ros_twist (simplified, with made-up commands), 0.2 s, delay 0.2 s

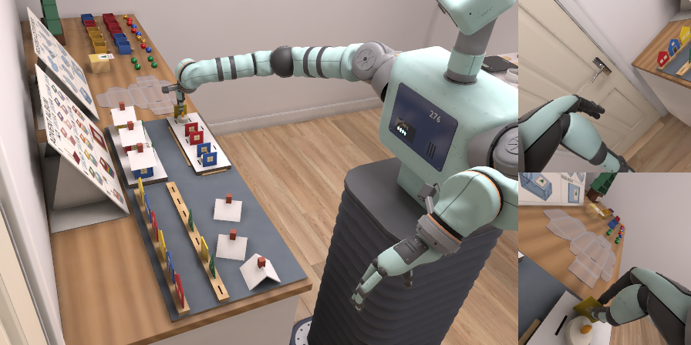R 428 -707 67, 1 -7 -100, -13 -99 6, 0, tips 12 30 105, 14 46 106, 5 38 54. L 405 315 285, 0 0 -100, -100 0 0, 81, tips 13 10 103, 18 -89 104, 3 -90 105. Base. Camera 813 634 849, -37 -70 -60, -91 41 8

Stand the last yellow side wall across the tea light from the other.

right_twist: {linear: {x: 0.000, y: 0.000, z: 0.000}, angular: {x: 0.00, y: 0.00, z: 0.00}}
right_gripper: {position: 0.007}
right_thumb: {thumb_x: 0.000, thumb_y: 0.006, thumb_z: -0.001}
right_index: {index_x: 0.000, index_y: 0.000, index_z: 0.000}
right_middle: {middle_x: 0.000, middle_y: 0.000, middle_z: 0.000}
left_twist: {linear: {x: 0.000, y: 0.000, z: 0.000}, angular: {x: 0.00, y: 0.00, z: 0.00}}
left_gripper: {position: 0.081}
left_thumb: {thumb_x: 0.000, thumb_y: 0.000, thumb_z: 0.000}
left_index: {index_x: 0.000, index_y: 0.000, index_z: 0.000}
left_middle: {middle_x: 0.000, middle_y: 0.000, middle_z: 0.000}
cmd_vel: {linear: {x: 0.000, y: 0.000}, angular: {z: 0.00}}
